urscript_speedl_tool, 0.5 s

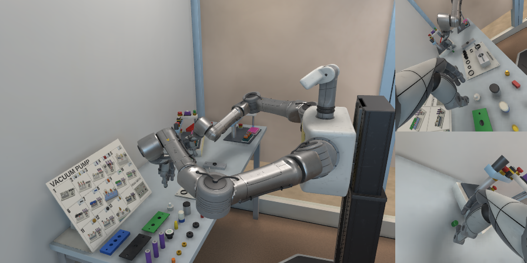R -80 762 1597, -1 100 1, -61 -1 79, 17, tips 16 27 122, 17 75 124, 7 47 80, -11 43 71. L -156 651 1126, 0 100 0, -20 0 -98, 37, tips 14 -24 134, 26 -77 135, 7 -78 135, -11 -43 71. Base. Camera 1583, -2 36 93, 100 5 0

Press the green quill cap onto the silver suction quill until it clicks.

speedl(in_tool([-0.002, 0.001, 0.010, 0.00, 0.02, -0.02]), a=5) # right
rq_move(212) # right
set_thumb([0.000, 0.000, 0.000]) # right
set_index([0.000, -0.002, 0.000]) # right
set_middle([0.000, 0.000, 0.000]) # right
set_ring([0.000, 0.000, 0.000]) # right
speedl(in_tool([0.000, 0.000, 0.000, 0.00, 0.00, 0.00]), a=5) # left
rq_move(164) # left
set_thumb([0.000, 0.000, 0.000]) # left
set_index([0.000, 0.000, 0.000]) # left
set_middle([0.000, 0.000, 0.000]) # left
set_ring([0.000, 0.000, 0.000]) # left
set_base([0.000, 0.000, 0.000])
